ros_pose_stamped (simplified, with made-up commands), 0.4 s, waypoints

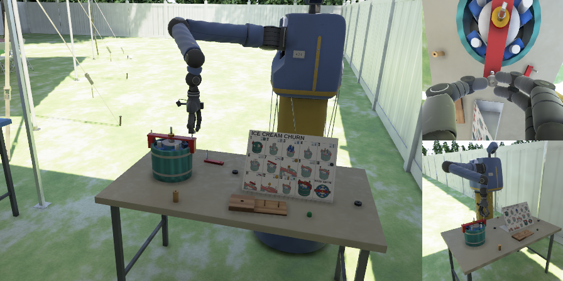R 727 -516 249, -1 -1 -100, -100 -7 1, 10, tips 0 -20 159, 15 13 160, -15 13 160. Base. Camera 2317 -8 822, -91 -24 -35, -26 97 1
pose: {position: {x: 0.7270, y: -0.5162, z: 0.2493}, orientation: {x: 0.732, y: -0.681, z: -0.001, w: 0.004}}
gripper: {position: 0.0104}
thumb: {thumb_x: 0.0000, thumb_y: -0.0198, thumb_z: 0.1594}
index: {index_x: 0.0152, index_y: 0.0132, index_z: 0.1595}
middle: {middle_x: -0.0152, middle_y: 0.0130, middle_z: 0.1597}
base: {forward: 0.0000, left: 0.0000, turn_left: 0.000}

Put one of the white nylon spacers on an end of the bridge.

pose: {position: {x: 0.7293, y: -0.5228, z: 0.2433}, orientation: {x: 0.732, y: -0.681, z: 0.000, w: 0.004}}
gripper: {position: 0.0000}
thumb: {thumb_x: 0.0000, thumb_y: -0.0171, thumb_z: 0.1581}
index: {index_x: 0.0152, index_y: 0.0105, index_z: 0.1581}
middle: {middle_x: -0.0152, middle_y: 0.0118, middle_z: 0.1593}
